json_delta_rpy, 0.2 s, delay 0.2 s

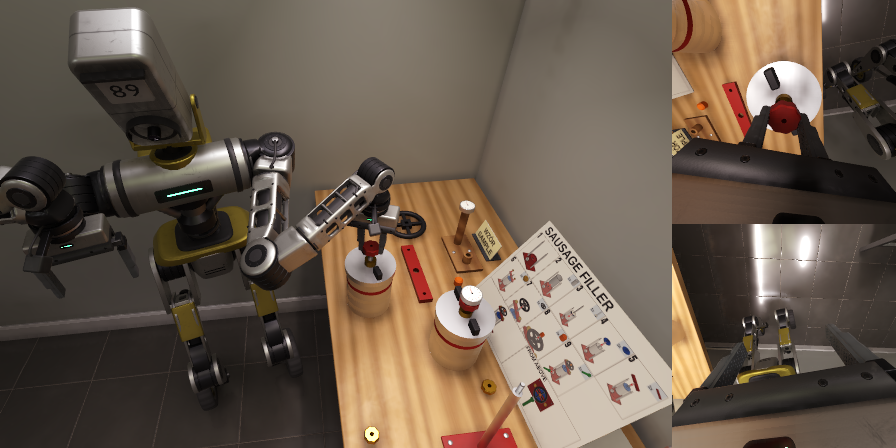R 296 -171 362, 0 0 -100, 0 -100 0, 110. L 277 380 213, 1 0 -100, -62 -78 0, 38. Base. Camera 864 66 891, -69 26 -67, 37 93 -1

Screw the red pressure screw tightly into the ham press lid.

{"left": {"position": {"x": 2.2, "y": 1.1, "z": 0.0}, "grip": 0.24}}
